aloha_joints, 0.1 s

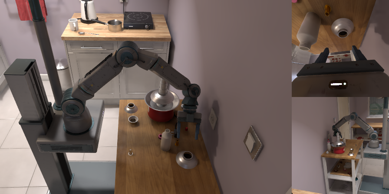R joints -6 40 -10 86 -34 61 -69, 627 -143 135, -5 -59 -81, 100 -8 -1, 76. Torso joints 493. Base. Camera 383 -883 975, 3 78 -63, 100 -1 4
[-0.100, 0.704, -0.183, 1.500, -0.592, 1.064, -1.211, 0.69, 0.493, 0.000, 0.000, 0.000]

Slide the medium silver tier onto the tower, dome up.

[-0.052, 0.799, -0.193, 1.443, -0.583, 1.026, -1.197, 0.69, 0.493, 0.000, 0.000, 0.000]
